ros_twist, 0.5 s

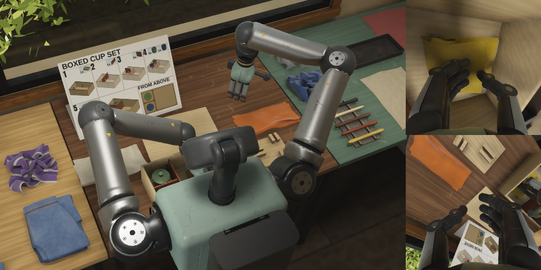R 518 -321 243, 0 0 -100, -70 72 0, 22, tips 0 -21 145, 23 19 147, 0 19 146, -23 19 147. L 361 -146 31, 1 -36 -93, 1 -93 36, 12, tips 0 16 145, 23 -14 147, 0 -14 147, -23 -14 147. Base. Camera -525 382 1554, 55 -30 -78, -42 -91 5

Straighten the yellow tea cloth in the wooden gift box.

right_twist: {linear: {x: 0.000, y: 0.000, z: 0.000}, angular: {x: 0.00, y: 0.00, z: 0.00}}
right_gripper: {position: 0.022}
right_thumb: {thumb_x: 0.000, thumb_y: 0.000, thumb_z: 0.000}
right_index: {index_x: 0.000, index_y: 0.000, index_z: 0.000}
right_middle: {middle_x: 0.000, middle_y: 0.000, middle_z: 0.000}
right_ring: {ring_x: 0.000, ring_y: 0.000, ring_z: 0.000}
left_twist: {linear: {x: -0.001, y: -0.009, z: 0.001}, angular: {x: 0.00, y: 0.00, z: 0.00}}
left_gripper: {position: 0.013}
left_thumb: {thumb_x: 0.000, thumb_y: 0.000, thumb_z: 0.000}
left_index: {index_x: 0.000, index_y: 0.000, index_z: -0.002}
left_middle: {middle_x: 0.000, middle_y: 0.000, middle_z: -0.002}
left_ring: {ring_x: 0.000, ring_y: 0.000, ring_z: 0.000}
cmd_vel: {linear: {x: 0.000, y: 0.000}, angular: {z: 0.000}}
